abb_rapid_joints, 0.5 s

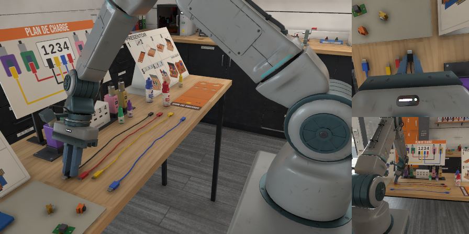R joints 3 46 3 97 31 41 -115, 598 82 15, 0 38 -93, 100 0 0, 15. Torso joints 551. Base. Camera 114 460 427, 39 -82 -42, -90 -43 0
MoveAbsJ [2.6,45.9,3.2,97.4,30.9,41.3,-114.7], vmax, fine, tool0;
g_MoveTo 15.0;
Set_torso [551.2];
Set_base [0.0,0.0,0.0];

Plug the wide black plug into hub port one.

MoveAbsJ [-0.2,40.4,-1.0,99.9,35.3,40.7,-105.2], vmax, fine, tool0;
g_MoveTo 0.0;
Set_base [0.1,0.0,0.0];
